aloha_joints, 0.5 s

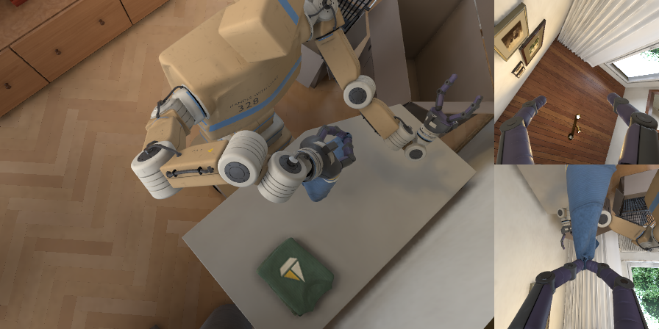R joints 143 26 -96 71 -48 59 9, 417 -44 1271, 9 81 -58, -99 10 -1, 0, tips 0 4 144, 0 20 145. L joints 62 -9 40 27 12 104 -116, 508 417 1081, -18 54 82, -77 44 -46, 97, tips 0 57 146, 0 -57 147. Torso joints 390. Base. Camera 464 -358 1941, -22 17 -96, 65 76 -2
[1.084, -0.152, 0.705, 0.476, 0.205, 1.822, -2.017, 0.77, 0.000, 0.057, 0.146, 0.000, -0.057, 0.147, 2.502, 0.453, -1.673, 1.239, -0.836, 1.034, 0.153, 0.00, 0.000, 0.004, 0.144, 0.000, 0.020, 0.145, 0.390, 0.000, 0.000, 0.000]

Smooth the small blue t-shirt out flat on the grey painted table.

[1.073, 0.103, 0.200, 0.271, -0.701, 1.903, -2.037, 0.77, 0.000, 0.057, 0.147, 0.000, -0.057, 0.147, 2.504, 0.451, -1.673, 1.235, -0.838, 1.037, 0.153, 0.00, 0.000, 0.020, 0.133, 0.000, -0.009, 0.132, 0.390, 0.000, 0.000, 0.000]
